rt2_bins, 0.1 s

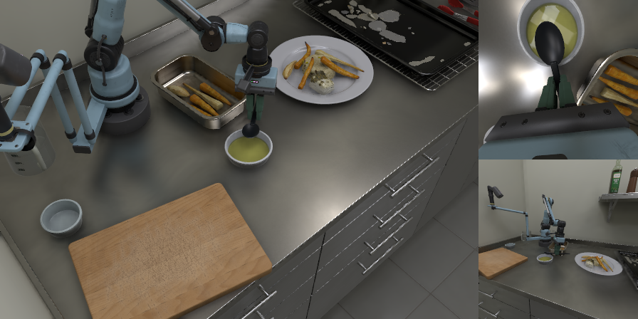R 358 -30 56, -1 -14 -99, -100 9 0, 11. Camera 404 -938 942, -6 65 -76, 100 8 -1

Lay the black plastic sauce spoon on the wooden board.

0 125 117 136 134 127 126 255
